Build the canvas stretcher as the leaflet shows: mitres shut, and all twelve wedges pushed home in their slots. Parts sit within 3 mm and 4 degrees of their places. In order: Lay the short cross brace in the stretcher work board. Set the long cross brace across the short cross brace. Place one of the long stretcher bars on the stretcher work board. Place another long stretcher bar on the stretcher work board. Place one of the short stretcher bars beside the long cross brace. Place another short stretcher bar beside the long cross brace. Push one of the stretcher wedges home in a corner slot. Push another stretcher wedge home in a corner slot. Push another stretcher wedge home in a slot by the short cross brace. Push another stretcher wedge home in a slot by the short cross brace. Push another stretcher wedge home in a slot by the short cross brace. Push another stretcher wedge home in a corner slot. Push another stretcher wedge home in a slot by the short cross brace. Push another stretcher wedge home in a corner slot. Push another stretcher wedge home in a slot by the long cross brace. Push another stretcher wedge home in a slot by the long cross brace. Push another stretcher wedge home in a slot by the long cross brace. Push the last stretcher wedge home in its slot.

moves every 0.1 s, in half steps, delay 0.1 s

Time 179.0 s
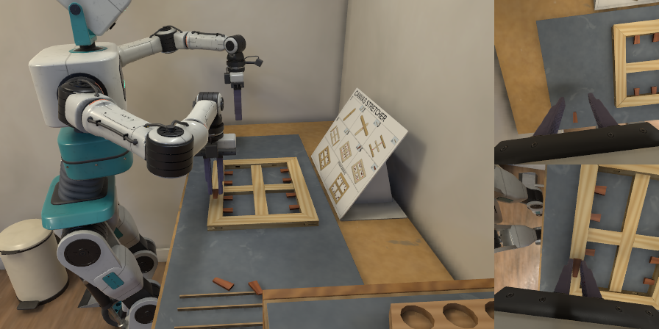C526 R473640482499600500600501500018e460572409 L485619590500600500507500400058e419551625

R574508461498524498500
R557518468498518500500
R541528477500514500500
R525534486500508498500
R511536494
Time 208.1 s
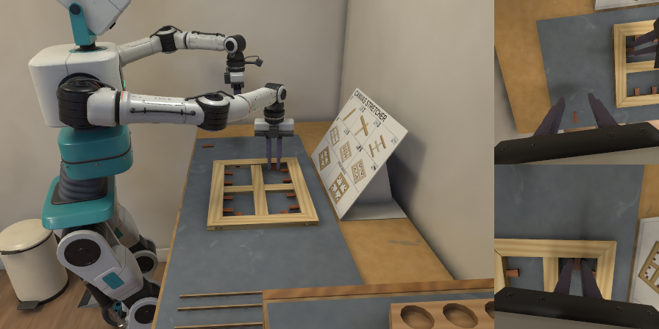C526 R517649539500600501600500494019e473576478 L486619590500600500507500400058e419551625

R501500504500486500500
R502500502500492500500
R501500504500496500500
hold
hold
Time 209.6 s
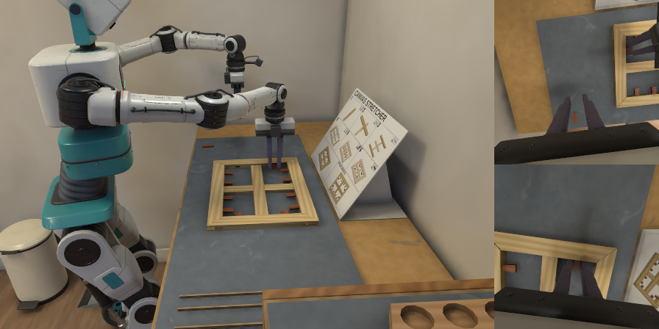C526 R518649541500600501600500503030e472576481 L486619590500600500507500400030e419551625

hold
R500496500
R500490500
R499478496
R500466490
R503458474 L494502501
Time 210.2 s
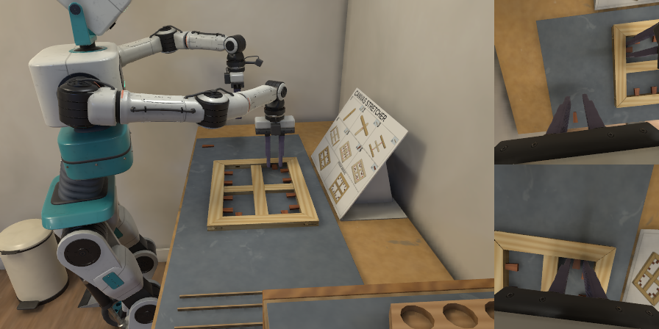C526 R517647540500600501600500503030e473575480 L486619590500600500507500400030e419551625

R504454456 L484508501
R506456434 L469520502500502500500
R505462416 L452530505500504500500
R507466406 L435540508500504500500
R508466400 L421548510500504500500
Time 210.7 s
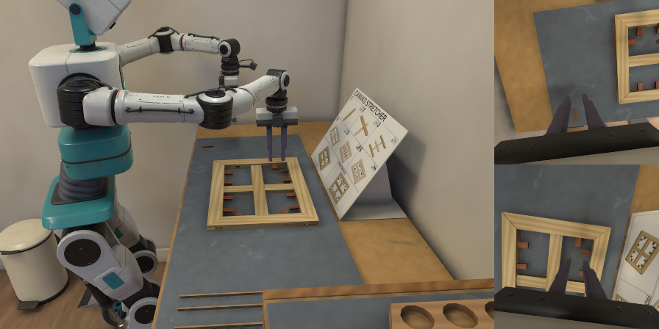C526 R519635526501600501600499503030e477570463 L479623591500600500506500400030e414552630

R507466398498500502500 L415552509500504502500
R507468398 L415552507500504502500e444514537
R508468400 L426548507500504502500
R507466398 L442540508500504502500
R507468406 L460532505
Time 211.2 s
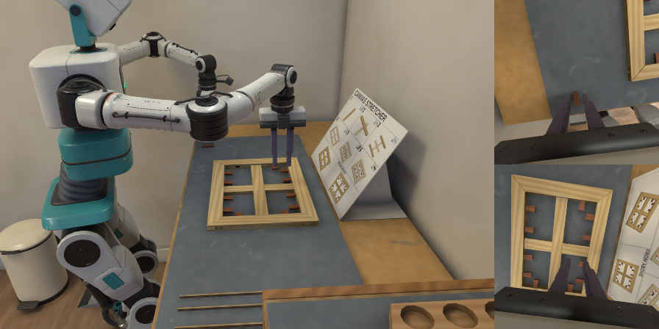C526 R521626497501600500600499503030e475567438 L457637593501600500502500400030e399557640

R507476418 L479522502
R506482436 L492514501500502500500
R502486456
R500492476 L498502500
hold
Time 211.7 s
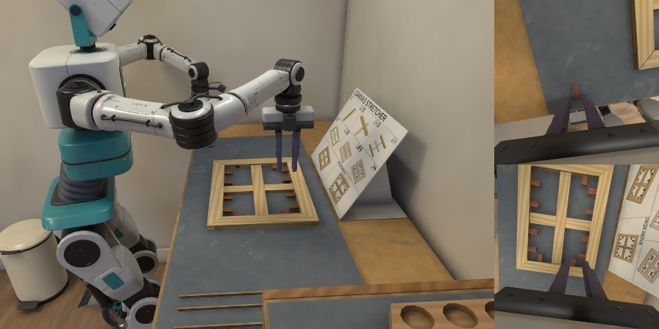C526 R522619477500600500600500503030e470564424 L451642594500600500500500400030e395560643

hold
hold
hold
hold
L502508500
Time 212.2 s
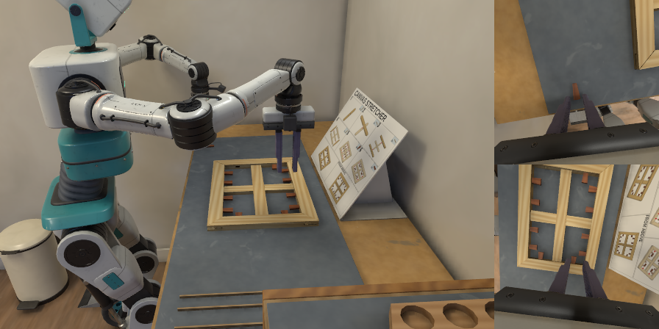C526 R522619476500600500600500503030e469564424 L451642594500600500500500400030e395560643

L502516500
L502528500
L502534500500498500500
L502530500
L502520502
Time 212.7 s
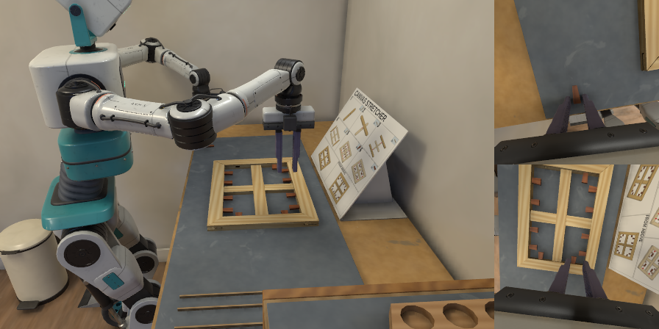C526 R522619476500600500600500503030e469564424 L451649594500600500501500400030e396563642

L500510500
hold
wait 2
L500500500500500500485
hold
hold
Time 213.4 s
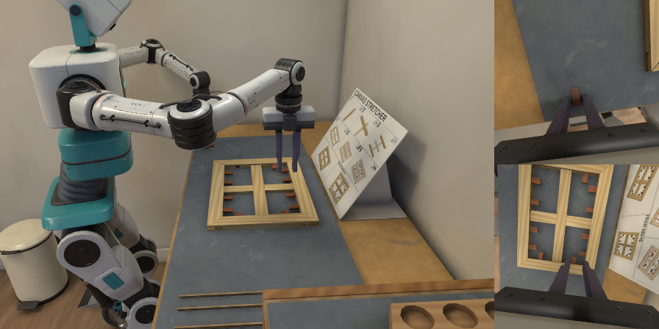C526 R522619476500600500600500503030e469564424 L451651594500600500501500400030e397564642

hold
hold
hold
L500496500
L500490500
L500480500
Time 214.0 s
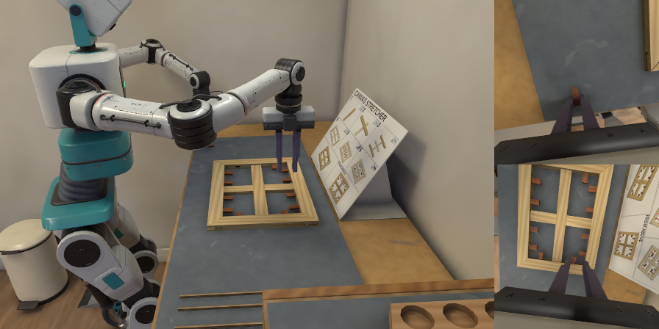C526 R522619476500600500600500503030e469564424 L451650594500600500501500400019e397564642

L502468498500498500500
L508462489500490502500
L515464476500480502500e525476486
L526472460502466500500e538480481
L535482443502452500500e554494469
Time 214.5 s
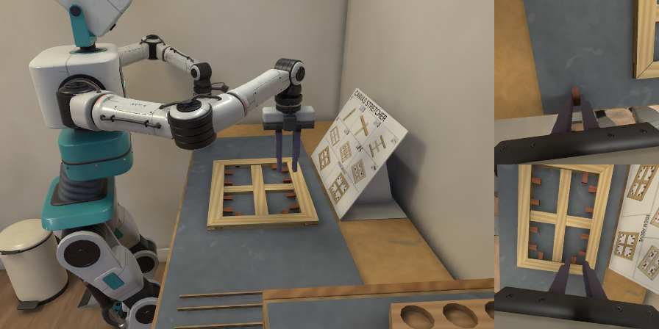C526 R522619476500600500600500503030e469564424 L454641590500600500513500401019e399560641

R500500500 L541492432500440500500e567498455
L547498423500434500500e568502450
L551498420500430498500e570502440
L551500420500428498500e565500437
L549500420498428498500e559500434
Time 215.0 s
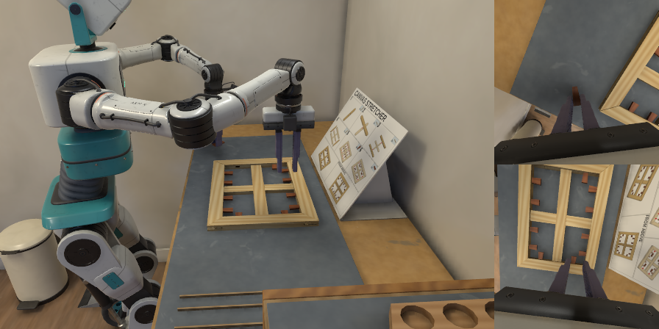C526 R522619476500600500600500503030e469564424 L466640570499600501568502426019e417559627

L550500418498428498500
L552500418500430498500
L551500420500430498500
L549502424501432496500
L546506427501436496500
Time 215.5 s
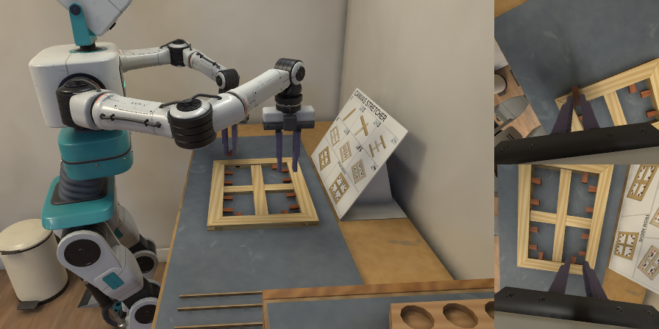C526 R522619476500600500600500503030e469564424 L480640547498600501599502486019e433560606

L538514438498446498500
L529522454498458498500e515508450
L519530473500472498500e509512463
R500500500 L511536486500486498500e504522480
L505536495e499518494
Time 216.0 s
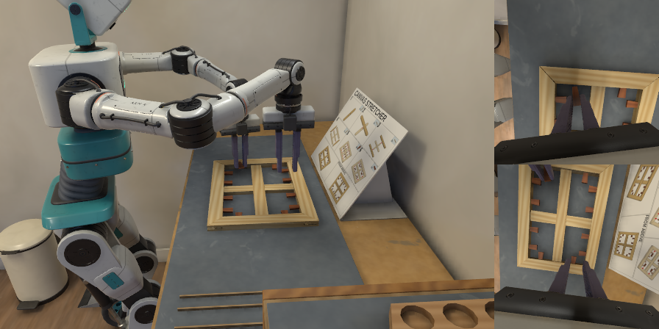C526 R522619476500600500600500503030e469564424 L488645534499600501596501527019e439564588

L502526500
L500518500
L500512500
hold
hold
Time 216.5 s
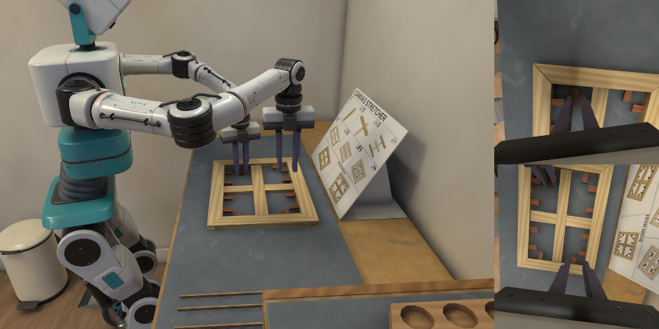C526 R522619476500600500600500503030e469564424 L488651533500600501596500527019e439567587

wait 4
L496496501500500500509
L492490501
L494490501
hold
L500498502
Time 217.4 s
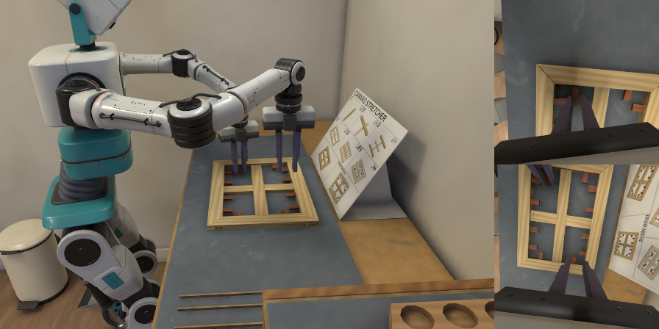C526 R522619476500600500600500503030e469564424 L487649534500600501596500527019e439566588

L499500504
hold
hold
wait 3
L500500502500502500500
L499498504
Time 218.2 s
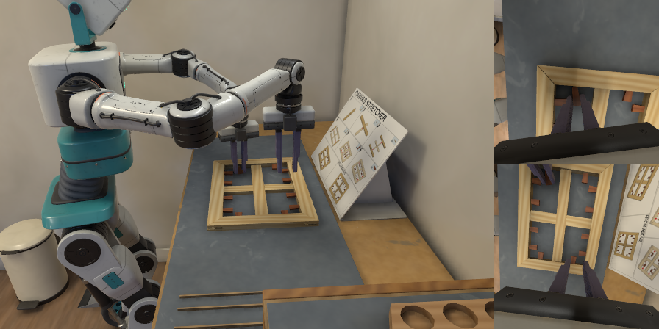C526 R522619476500600500600500503030e469564424 L487649534500600501596500527019e438566589

L499498508500502500500
L497500508500504500500
L496500509500504500500
L498500512500506500500
L498500512500508500500
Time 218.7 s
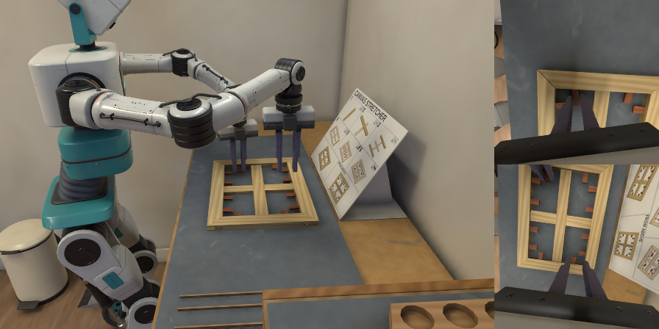C526 R522619476500600500600500503030e469564424 L486649536500600501597500524019e438566591

L496500509500510500500
L495500507500516500500
L495500507500520500500
L495500505500518500500
L497500504500514500500
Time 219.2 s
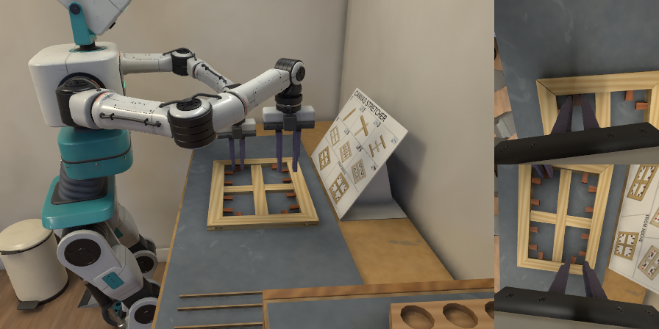C526 R522619476500600500600500503030e469564424 L485649539500600501600500510019e437566594

L499500504500508500500
L499500504500504500500
hold
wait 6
L500500500500500500511
hold
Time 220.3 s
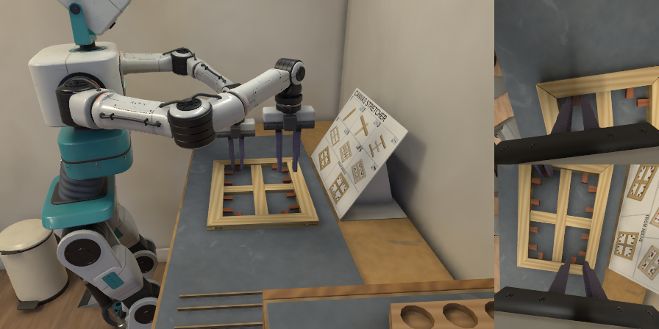C526 R522619476500600500600500503030e469564424 L485649539500600501600500504019e437566595

hold
hold
L500496500
L500488500
L500474500
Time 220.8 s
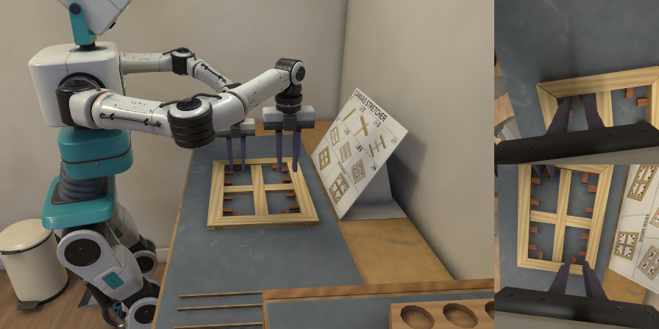C526 R522619476500600500600500503030e469564424 L485649539500600501600500504030e437566595

L500458500
Re502500500 L500448500e499468504
L500442500e497462504
L500448500500500502500
L500462500
